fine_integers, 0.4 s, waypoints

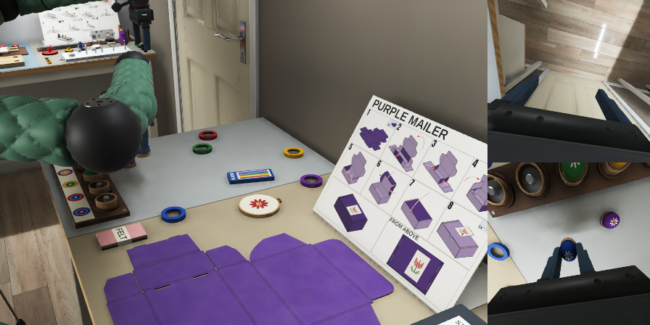R 629 -162 96, 1 0 -100, 0 100 0, 28. L 810 416 232, 0 0 -100, 0 100 0, 110. Base. Camera 321 -1417 647, 39 81 -43, 90 -44 -1
62857,-16196,9594,-61,31338,24,2809,81023,41625,23247,9,-31397,21,11000,0,0,0

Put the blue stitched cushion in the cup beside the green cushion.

53498,-19422,9594,-41,31414,-4,2525,81004,41579,23285,5,-31406,-2,11000,37,0,4
